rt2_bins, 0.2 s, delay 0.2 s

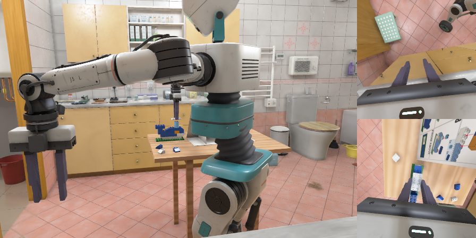R 590 -418 152, 0 0 -100, -73 69 0, 30. L 169 662 181, 0 0 -100, -71 -70 0, 46. Base. Camera -416 938 475, 58 -79 -19, -81 -59 -1

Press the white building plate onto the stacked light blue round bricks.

0 128 128 123 128 128 128 255 128 128 128 128 128 128 163 128 128 128
